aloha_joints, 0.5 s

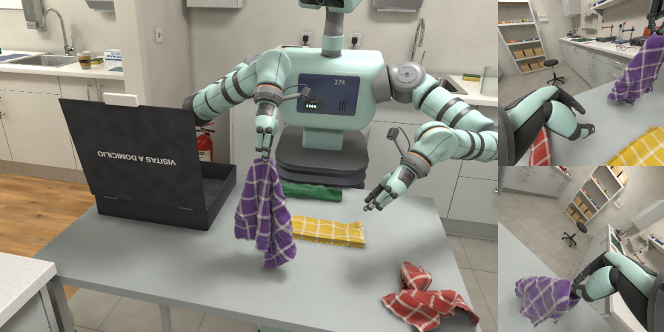R joints 76 39 -35 100 88 -129 103, 575 -119 267, 8 0 -100, 99 -7 8, 0, tips 13 33 103, 14 45 104, 6 38 53. L joints 51 56 -36 108 86 -63 75, 531 112 157, -11 -62 -78, -99 13 3, 13, tips 12 -22 105, 13 -57 105, 5 -37 62. Torso joints 251. Base. Camera 1310 -8 598, -89 -18 -43, -20 98 1
[0.887, 0.969, -0.631, 1.881, 1.508, -1.107, 1.317, 0.16, 0.012, -0.022, 0.105, 0.013, -0.057, 0.105, 0.005, -0.037, 0.062, 1.322, 0.687, -0.616, 1.754, 1.529, -2.252, 1.799, 0.00, 0.013, 0.033, 0.103, 0.014, 0.045, 0.104, 0.006, 0.038, 0.053, 0.251, 0.000, 0.000, 0.000]

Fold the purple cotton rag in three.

[0.726, 0.957, -0.542, 1.923, 1.414, -0.918, 1.346, 0.16, 0.012, -0.022, 0.104, 0.013, -0.057, 0.105, 0.005, -0.037, 0.062, 1.445, 0.639, -0.545, 1.688, 1.647, -2.192, 1.527, 0.00, 0.013, 0.039, 0.101, 0.014, 0.040, 0.102, 0.006, 0.038, 0.053, 0.251, 0.000, 0.000, 0.000]
